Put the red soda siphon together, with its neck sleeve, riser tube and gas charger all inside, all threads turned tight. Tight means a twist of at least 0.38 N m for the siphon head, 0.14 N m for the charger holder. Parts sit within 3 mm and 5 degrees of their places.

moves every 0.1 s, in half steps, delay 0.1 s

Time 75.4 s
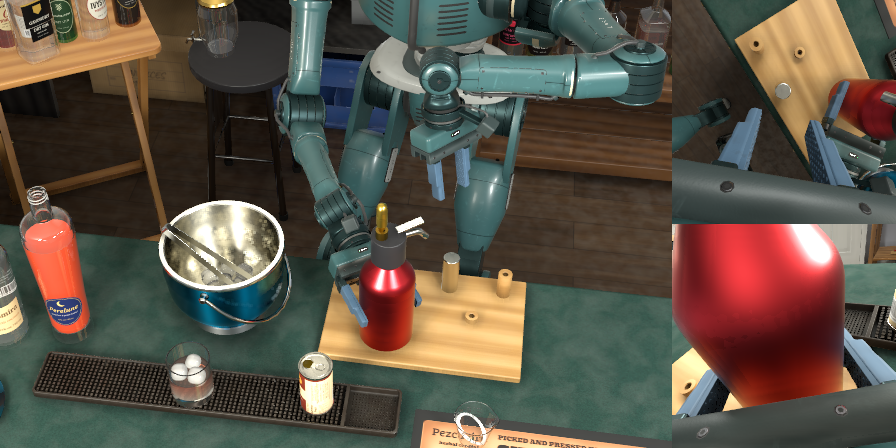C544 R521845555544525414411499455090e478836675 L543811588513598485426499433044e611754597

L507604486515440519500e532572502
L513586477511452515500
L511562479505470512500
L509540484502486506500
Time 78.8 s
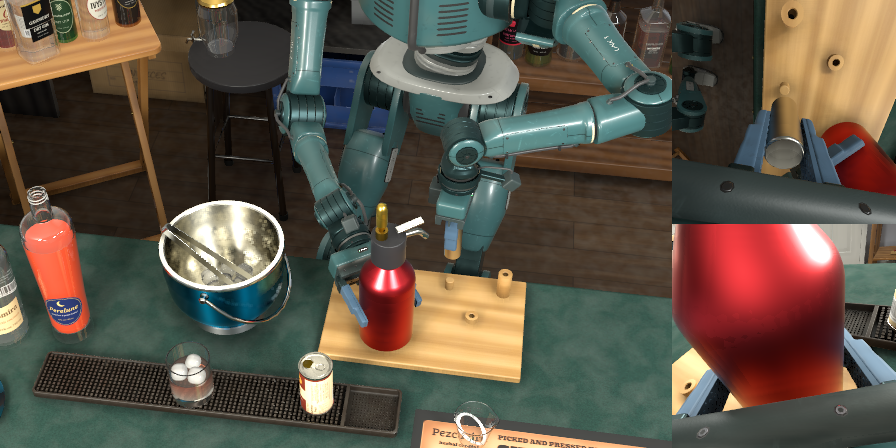C544 R521845555544525414411499455090e478836675 L545829584500600500471500404028e619769598

L500390500500484498500
L500392500502484498500
L498394498502484500500
L496392496500484500500e484438505
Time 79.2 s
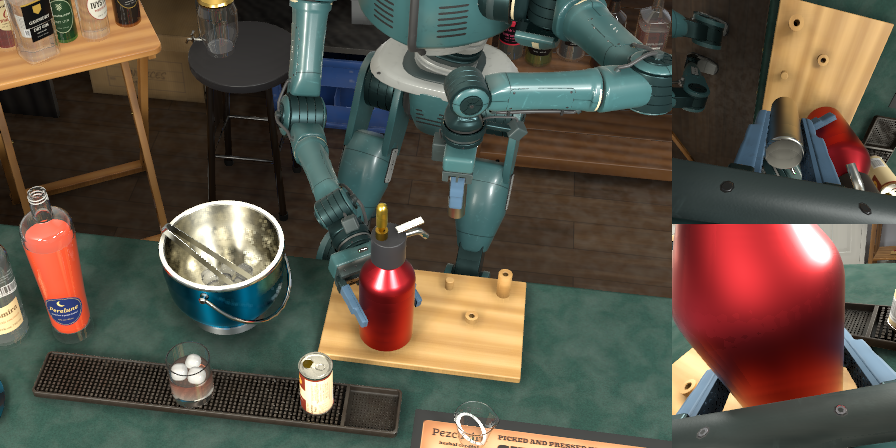C544 R521845555544526414411499455090e478836675 L545805584500600500483500401028e619759599

L483398487500484500500e474418509
L465404474500482500500e453408512
L446426459500484500500e431416514
L429448446500484500500e412438511
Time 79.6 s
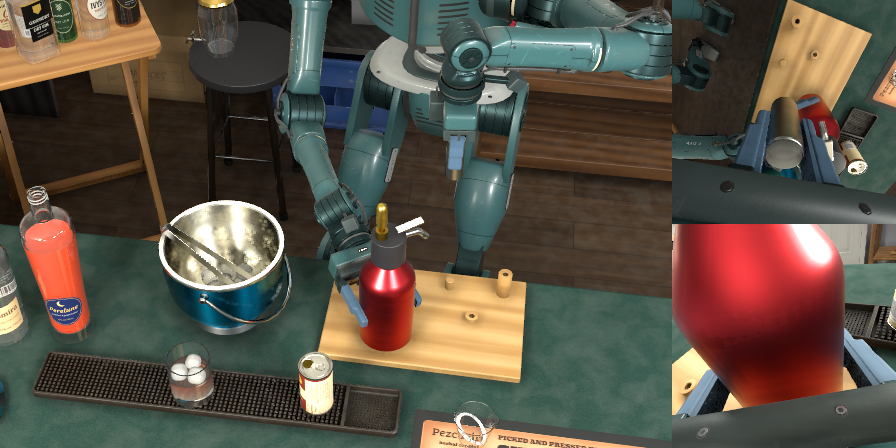C544 R521845555544525414411499455090e478835675 L541782581500600501496501400028e612742601

L419470436498484500500
L414488432498486500500
L417500436498488500500
L425504442498490500500
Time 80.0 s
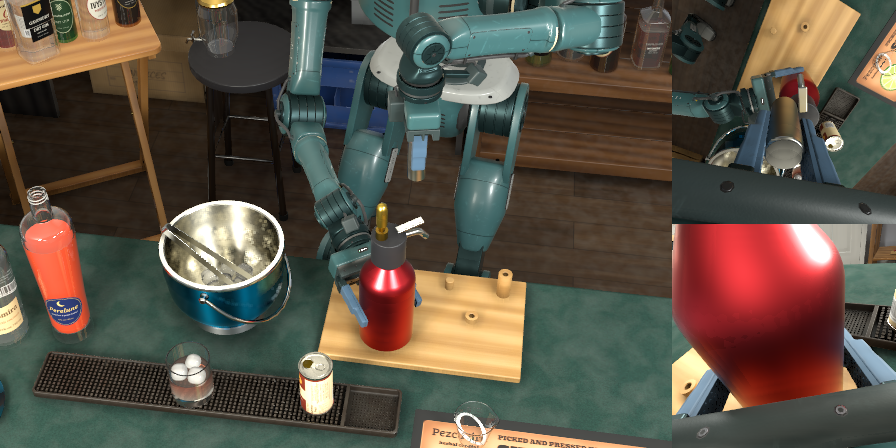C544 R521845555544525414411499455090e478836675 L524774568500600501508501400028e590735602

L439504451498492500500
L454504462
L471504475498498500500
L487504489
